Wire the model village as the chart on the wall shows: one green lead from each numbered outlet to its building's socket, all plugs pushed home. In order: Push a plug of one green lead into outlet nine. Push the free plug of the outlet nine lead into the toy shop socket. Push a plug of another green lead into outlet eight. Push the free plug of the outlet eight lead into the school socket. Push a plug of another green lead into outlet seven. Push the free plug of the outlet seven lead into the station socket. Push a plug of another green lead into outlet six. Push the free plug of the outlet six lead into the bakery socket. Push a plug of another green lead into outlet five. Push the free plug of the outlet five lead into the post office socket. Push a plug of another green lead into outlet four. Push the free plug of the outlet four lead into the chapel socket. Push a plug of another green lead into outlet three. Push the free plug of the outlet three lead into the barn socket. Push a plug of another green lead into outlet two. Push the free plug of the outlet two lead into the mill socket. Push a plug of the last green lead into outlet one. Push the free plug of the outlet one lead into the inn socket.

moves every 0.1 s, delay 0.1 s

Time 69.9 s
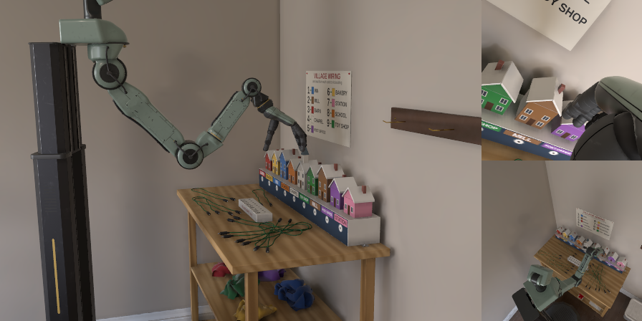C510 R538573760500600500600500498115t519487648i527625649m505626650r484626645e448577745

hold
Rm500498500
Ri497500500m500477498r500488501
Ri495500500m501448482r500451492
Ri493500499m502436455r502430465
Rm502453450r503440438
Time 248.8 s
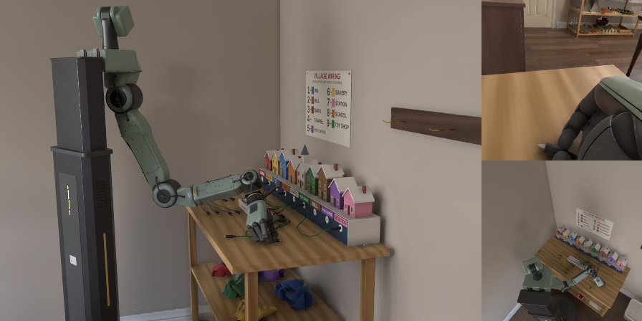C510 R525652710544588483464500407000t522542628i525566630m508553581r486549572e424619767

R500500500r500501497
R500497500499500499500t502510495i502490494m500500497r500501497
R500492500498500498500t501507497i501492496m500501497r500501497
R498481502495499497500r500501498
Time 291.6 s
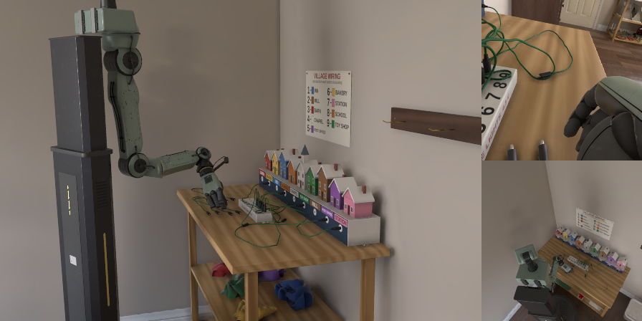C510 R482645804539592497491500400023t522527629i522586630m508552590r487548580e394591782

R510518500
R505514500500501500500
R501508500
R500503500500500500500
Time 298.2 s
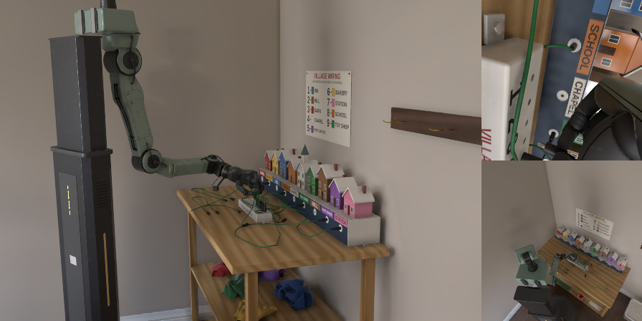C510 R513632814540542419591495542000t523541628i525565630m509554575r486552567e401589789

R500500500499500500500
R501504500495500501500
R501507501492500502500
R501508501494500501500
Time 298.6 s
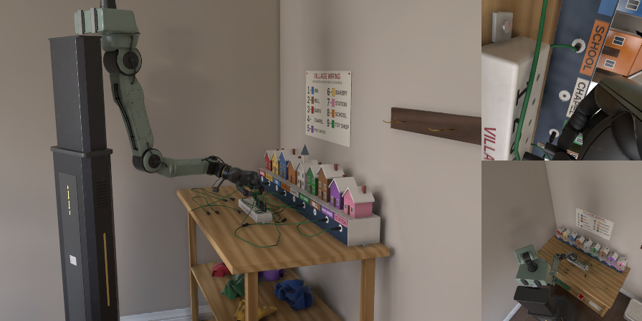C510 R513633814539537416591500542000t523541628i525565630m508554576r486552567e403588791

R500507501497500500500
R500506500
R500505499
R500504500
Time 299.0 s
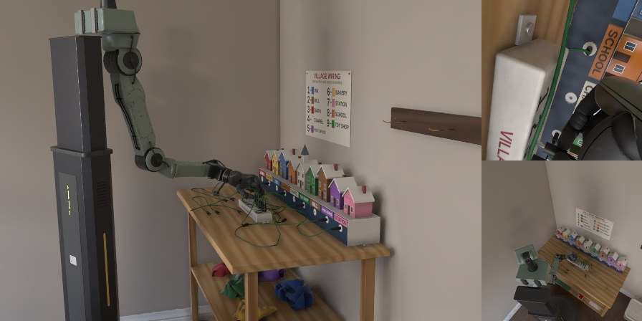C510 R514636814539535415591501542000t523541628i525565630m508555576r486552567e404588792

R499504500
Rt501508497i502490493r500500501
R500503500t501510496i502489492
Rt501511495i503487491
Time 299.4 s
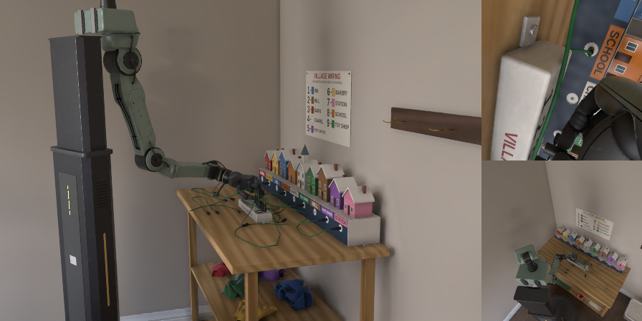C510 R513637814539535415591501542000t522541628i525565630m508555576r486552567e404588792

Rt502513494i503485489
Rt502516493i504483488
Rt503517492i504482487
R499502499500500501500
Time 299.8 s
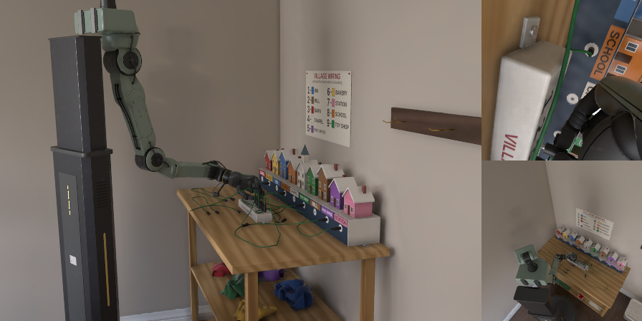C510 R514637814539535415591501542000t522541628i525565630m508555576r486552568e404588792

hold
R499502499
R499503499
R498505499
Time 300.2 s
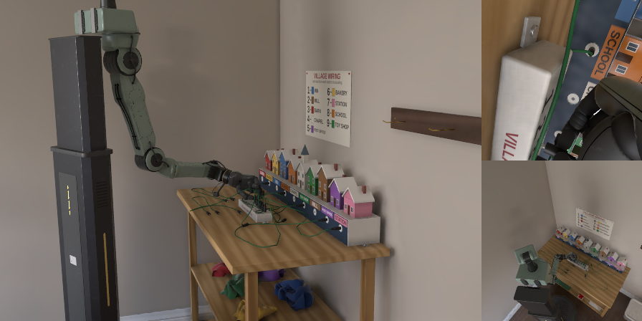C510 R513637814539535415591501542000t522541628i525565630m508555576r486552568e404588792

R498507499
R497509499
R497512499
R498513498
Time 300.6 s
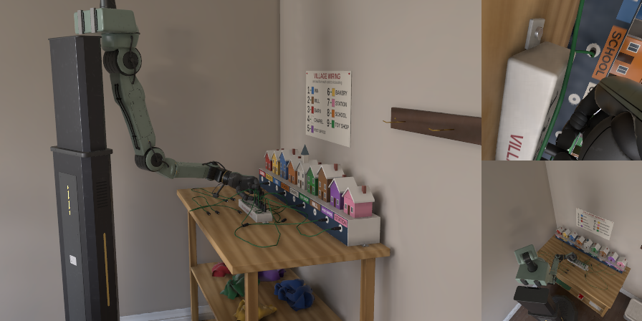C510 R513638814539536415591501542000t521541628i525565630m508555576r486552568e404588793

R498512498
Rt504517491i504483489
hold
R498508498
hold
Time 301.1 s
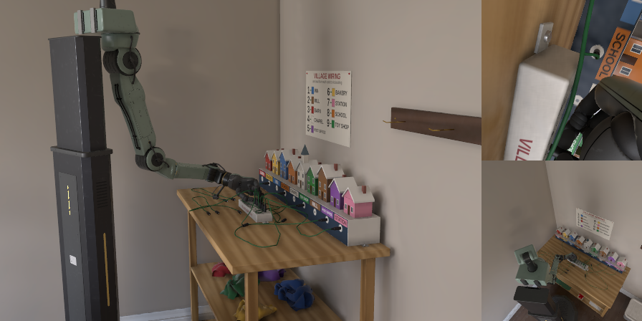C510 R513640814539536415591500542000t519542628i525566631m508555576r486552568e404588793

R498506498t504511495i503488493
R498503498t501503499i501497499
R498500498t500499500i499500500
Ri495500498
Rt500498500
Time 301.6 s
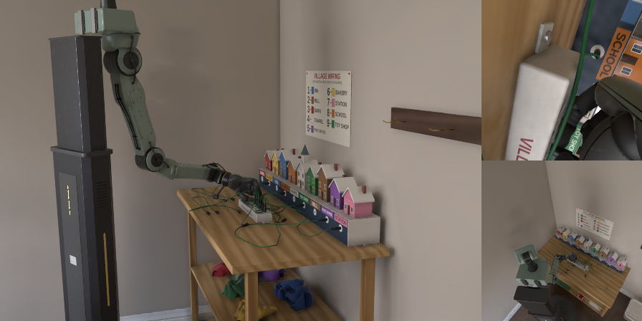C510 R513640814539536415591501542000t519542627i526567632m508555576r486552568e404588792

Rt500498500i499501499
R500499500t500495500i499503499
R499499503t501493501i498510500m500499505r500498504
R496498508t502490501i498514499m500498509r500497507
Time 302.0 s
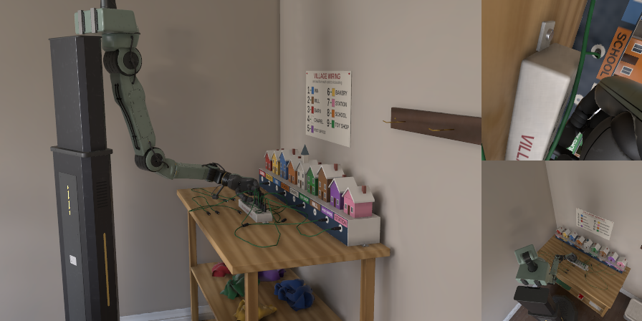C510 R512639814539535415591501542005t519538627i524570630m508554576r486552568e404588793

R492494517t502489501i498513500m500498509r500497508
R488488524501501499500t502490500i499510500m499499508r500499507
R487480527506506498500t499489506i499509501m499500505r500499505
R488475524511512497500t497489512i498510506r500500503
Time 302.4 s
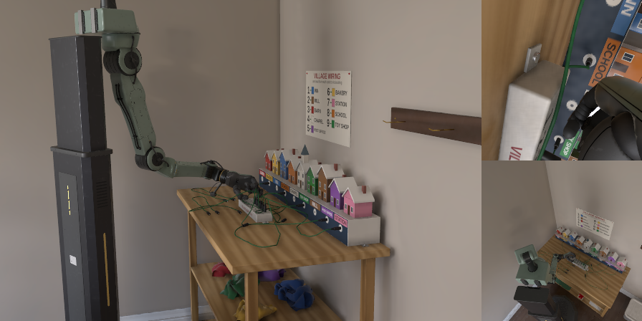C510 R508636822538537415591500541025t521525628i522586631m508552587r487549577e404587796

R490478515516518496500t497492512i498509509m500500502
R491484505520521495500t499496507r500500501
R491488500521522494500t501500501
R489491496521523494500t501501498
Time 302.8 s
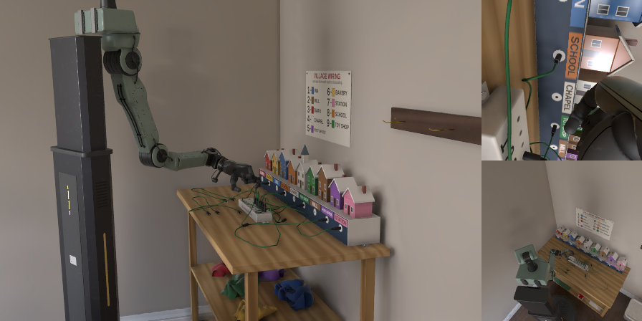C510 R503628828519556420598485513039t519516641i520596639m508552589r487548579e408585802

R489493495521523494500
R489495495521523494500
R489496494521523495500
R489497493520523495500
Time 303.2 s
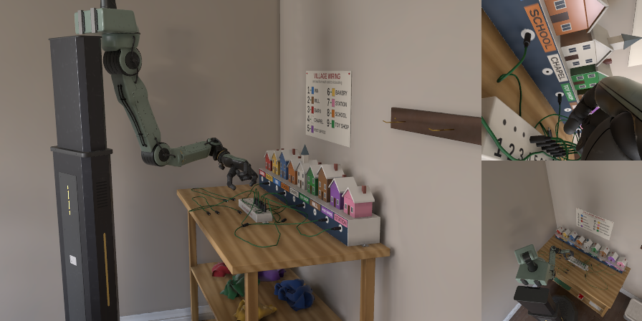C510 R497626827501579439594478473038t519517639i520596640m508552590r487548580e409585802

R488498493520523494500
R488499493521522494500
R488499493521522494500
R487500492520522495500
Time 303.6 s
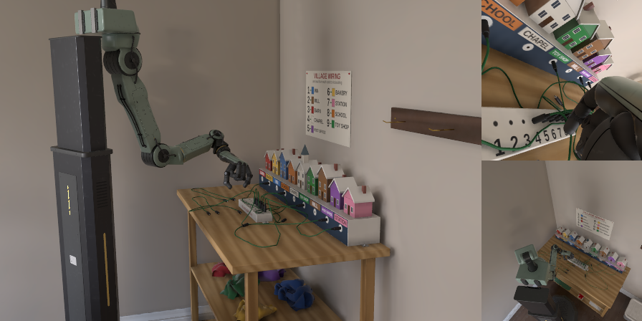C510 R491626825494595468577484438038t519517639i520596640m508552590r487548580e408586798

R486502493520522495500
R486505493521522495500
R486508493521522494500
R488512493519521495500
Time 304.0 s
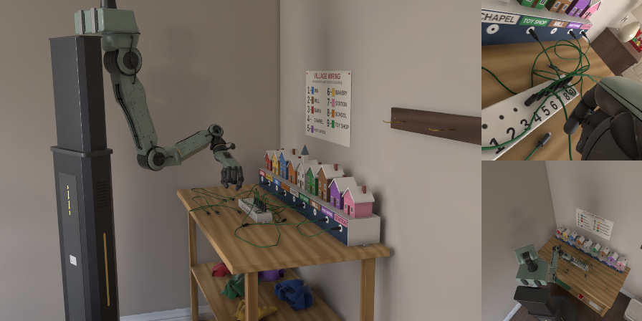C510 R485628824498600502550503414038t519517639i520596640m508552590r487548580e403588790

R491518495516518496500
R495521497513514497500
R498517499507507498500
R499511499
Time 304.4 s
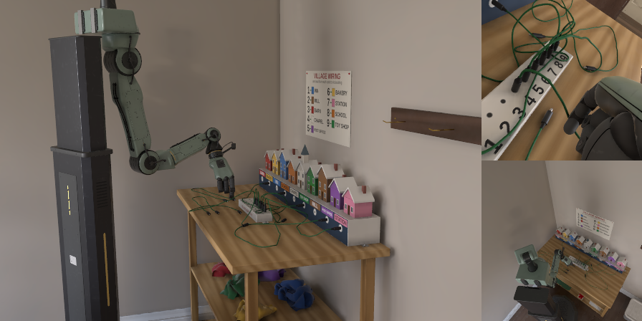C510 R482636823507597524528521406038t519517639i520596640m508552590r487548580e398590785

hold
hold
hold
hold
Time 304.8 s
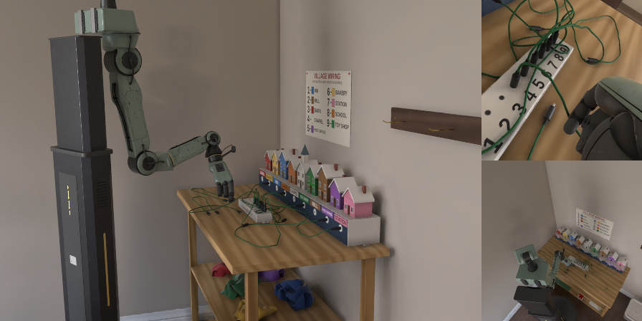C510 R482637823508597524528521406038t519517639i520596640m508552590r487548580e398590785

R507502499
R515505497
R524508495
R529512494
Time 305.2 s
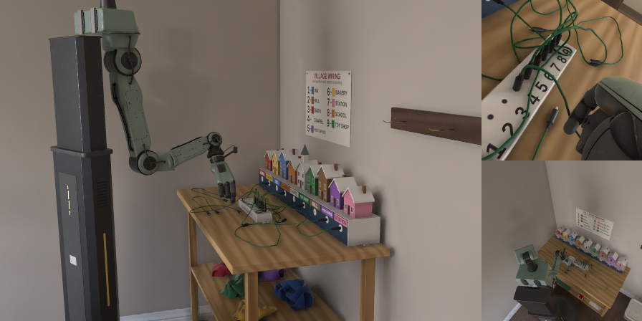C510 R487639822508597524528521406038t519517639i520596640m508552590r487548580e401589786

R523516495
R513517497
R505513499
R500508499
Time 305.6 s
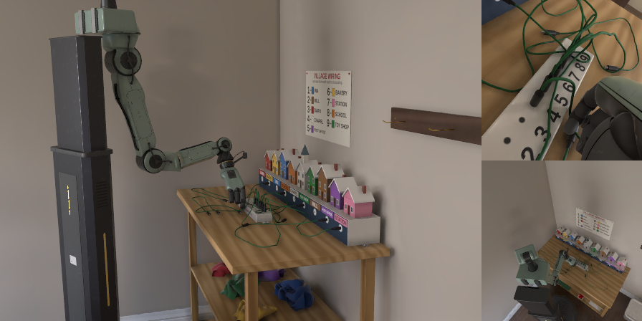C510 R495646820507597524528521406038t519517639i520596640m508552590r487548580e405588788

R497504499
R494502498i499500501
R491500497500501500500
R487500496
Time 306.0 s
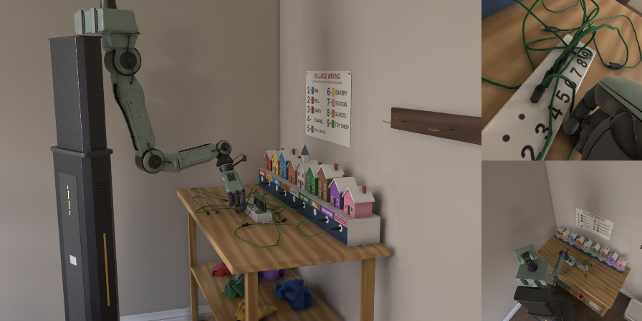C510 R493647819508597524528521406038t519517639i520596640m508552590r487548580e403589787

R485501495
R486500495
R486500495
R487500495
